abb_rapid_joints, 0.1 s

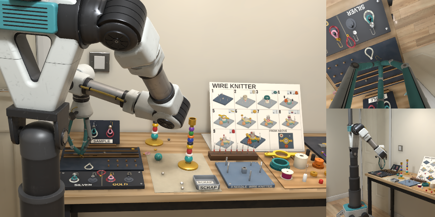R joints 38 22 -75 114 42 -100 26, 401 16 53, 1 0 -100, 58 82 1, 0, tips 0 -5 199, 5 4 200, -6 4 200. Torso joints 522. Base. Camera -911 -409 720, 94 9 -33, 12 -99 7
MoveAbsJ [37.9,22.1,-75.3,113.7,42.3,-99.9,25.8], vmax, fine, tool0;
g_MoveTo 0.0;
Set_thumb [0.0,-4.8,199.3];
Set_index [5.2,3.7,199.5];
Set_middle [-5.6,3.7,199.5];
Set_torso [521.8];
Set_base [0.0,0.0,0.0];

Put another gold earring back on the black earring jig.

MoveAbsJ [41.6,29.2,-79.9,119.0,46.3,-95.7,1.2], vmax, fine, tool0;
Set_thumb [0.0,-3.0,199.6];
Set_index [3.5,2.8,198.7];
Set_middle [-3.8,2.7,198.6];
Set_base [0.1,0.1,0.0];
